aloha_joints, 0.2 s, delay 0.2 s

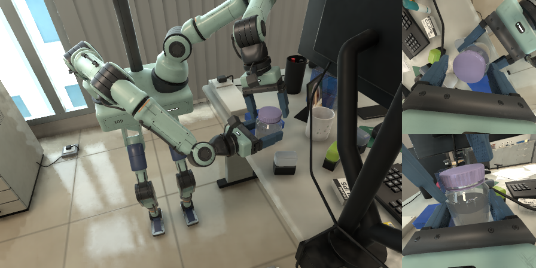R joints -22 77 10 61 78 58 42, 386 331 142, -16 99 -1, 99 16 0, 72. L joints 70 39 92 108 100 -77 -6, 387 324 201, 25 20 -95, -66 -68 -32, 80. Torso joints 288. Camera 914 0 619, -76 18 -63, 28 96 -7
[1.218, 0.677, 1.600, 1.880, 1.750, -1.343, -0.109, 0.85, -0.376, 1.351, 0.169, 1.058, 1.365, 1.014, 0.738, 0.77, 0.288]

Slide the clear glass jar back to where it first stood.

[1.295, 0.577, 1.592, 2.091, 1.498, -1.196, 1.083, 0.85, -0.376, 1.351, 0.170, 1.058, 1.366, 1.014, 0.738, 0.66, 0.288]
